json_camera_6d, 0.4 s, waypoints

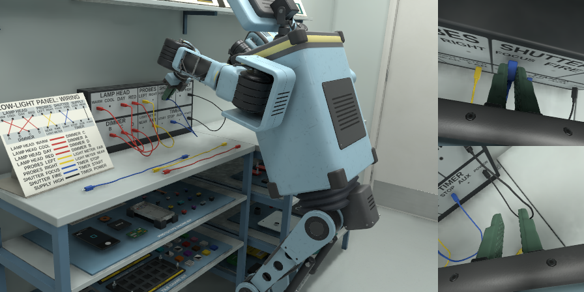R 16 -248 1799, -35 58 73, 87 -8 48, 21. L -224 -209 1789, -54 64 55, 58 -20 79, 11. Base. Camera 1338, 5 -96 -27
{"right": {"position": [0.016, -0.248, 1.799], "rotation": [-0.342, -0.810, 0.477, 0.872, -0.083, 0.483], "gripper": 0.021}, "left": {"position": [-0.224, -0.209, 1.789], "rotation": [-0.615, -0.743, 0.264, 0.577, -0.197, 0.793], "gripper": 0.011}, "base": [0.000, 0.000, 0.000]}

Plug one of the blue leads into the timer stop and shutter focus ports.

{"right": {"position": [0.016, -0.248, 1.799], "rotation": [-0.342, -0.810, 0.477, 0.872, -0.083, 0.483], "gripper": 0.021}, "left": {"position": [-0.224, -0.209, 1.789], "rotation": [-0.615, -0.743, 0.264, 0.577, -0.197, 0.793], "gripper": 0.026}, "base": [0.000, 0.000, 0.000]}
